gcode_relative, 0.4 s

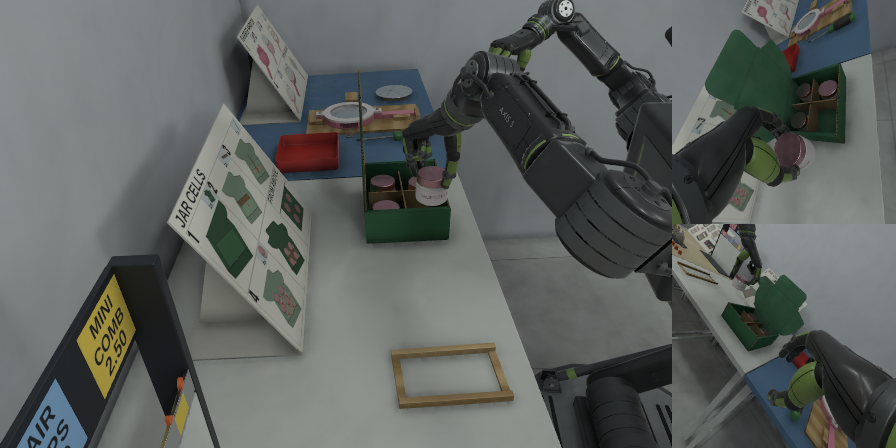R 312 -410 1004, 33 27 -90, 69 58 43, 54, tips 15 12 124, 24 81 125, 6 82 125, -10 41 66, -21 39 60. L 468 24 1000, 6 5 -100, -71 70 -1, 48, tips 15 -14 124, 23 -77 125, 6 -76 125, -10 -42 56, -22 -42 51. Base. Camera 476 851 1453, 17 -81 -56, -99 -16 -7

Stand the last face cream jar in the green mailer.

T1 G91 G1 X0.4 Y-0.2 Z-0.2 A0.0 B0.0 C0.0 S54.3
T2 G91 G1 X11.8 Y-77.4 Z-31.6 A-0.4 B0.8 C-5.0 S33.3
